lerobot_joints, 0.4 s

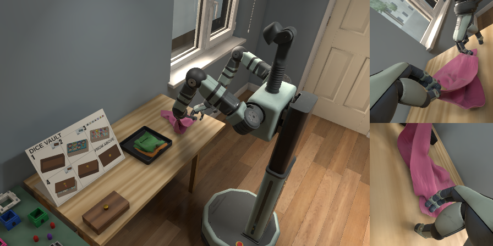R joints 109 10 13 106 -14 25 -46, 492 -92 14, 4 6 -100, 82 57 6, 33, tips 12 14 105, 20 60 105, 5 60 106, -8 34 56. L joints 126 10 -3 114 -40 16 -61, 503 108 127, 17 -18 -97, -64 72 -25, 0, tips 13 -37 102, 19 -45 105, 6 -44 104, -9 -36 47. Torso joints 736. Base. Camera -263 1276 1194, 41 -67 -62, -82 -57 8
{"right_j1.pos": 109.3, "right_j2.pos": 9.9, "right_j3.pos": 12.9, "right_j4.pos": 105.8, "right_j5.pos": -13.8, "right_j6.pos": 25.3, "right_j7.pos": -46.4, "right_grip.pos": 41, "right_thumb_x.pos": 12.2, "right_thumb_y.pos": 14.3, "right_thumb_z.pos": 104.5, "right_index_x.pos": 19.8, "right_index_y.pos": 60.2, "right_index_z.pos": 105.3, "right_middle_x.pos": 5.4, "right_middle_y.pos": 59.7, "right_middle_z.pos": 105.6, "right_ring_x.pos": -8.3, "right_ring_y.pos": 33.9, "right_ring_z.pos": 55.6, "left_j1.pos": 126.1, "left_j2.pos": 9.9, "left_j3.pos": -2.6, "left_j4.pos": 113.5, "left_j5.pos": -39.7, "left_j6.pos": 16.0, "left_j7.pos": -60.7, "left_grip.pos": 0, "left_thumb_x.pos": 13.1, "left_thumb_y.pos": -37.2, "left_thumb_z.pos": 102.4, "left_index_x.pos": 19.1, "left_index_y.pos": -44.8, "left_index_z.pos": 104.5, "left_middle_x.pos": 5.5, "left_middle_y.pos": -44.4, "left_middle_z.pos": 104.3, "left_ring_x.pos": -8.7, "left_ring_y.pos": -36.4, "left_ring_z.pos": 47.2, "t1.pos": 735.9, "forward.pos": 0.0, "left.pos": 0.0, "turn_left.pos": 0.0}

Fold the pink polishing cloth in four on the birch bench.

{"right_j1.pos": 108.8, "right_j2.pos": 9.5, "right_j3.pos": 13.3, "right_j4.pos": 104.6, "right_j5.pos": -13.5, "right_j6.pos": 25.1, "right_j7.pos": -46.0, "right_grip.pos": 17, "right_thumb_x.pos": 12.3, "right_thumb_y.pos": 26.2, "right_thumb_z.pos": 104.4, "right_index_x.pos": 19.8, "right_index_y.pos": 51.4, "right_index_z.pos": 105.4, "right_middle_x.pos": 5.4, "right_middle_y.pos": 51.9, "right_middle_z.pos": 105.6, "right_ring_x.pos": -8.3, "right_ring_y.pos": 34.2, "right_ring_z.pos": 55.3, "left_j1.pos": 126.1, "left_j2.pos": 9.9, "left_j3.pos": -2.6, "left_j4.pos": 113.4, "left_j5.pos": -39.7, "left_j6.pos": 16.0, "left_j7.pos": -60.6, "left_grip.pos": 0, "left_thumb_x.pos": 14.4, "left_thumb_y.pos": -47.4, "left_thumb_z.pos": 98.3, "left_index_x.pos": 18.0, "left_index_y.pos": -39.5, "left_index_z.pos": 102.1, "left_middle_x.pos": 5.1, "left_middle_y.pos": -38.2, "left_middle_z.pos": 101.1, "left_ring_x.pos": -8.7, "left_ring_y.pos": -36.4, "left_ring_z.pos": 47.2, "t1.pos": 735.6, "forward.pos": 0.1, "left.pos": 0.0, "turn_left.pos": 0.0}
